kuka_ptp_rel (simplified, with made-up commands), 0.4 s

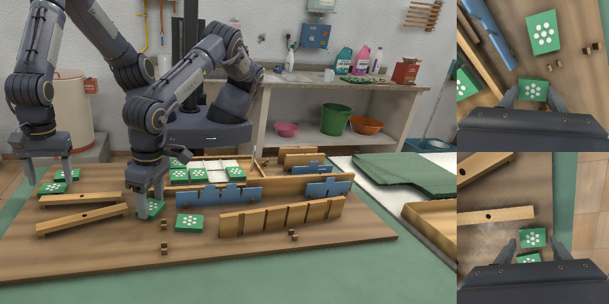R joints 19 30 -5 100 -23 43 -7, 437 -385 52, 0 0 -100, -1 -100 0, 70. L joints -35 77 -3 49 -15 67 102, 545 -142 34, 0 1 -100, 87 -50 0, 59. Torso joints 538. Base. Camera 1114 -108 452, -87 22 -43, 21 98 7

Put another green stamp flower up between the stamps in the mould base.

L: PTP_REL {A1 -0.90, A2 -13.39, A3 -1.64, A4 15.64, A5 0.93, A6 -2.41, A7 6.62}
L: GRIP(48.7)
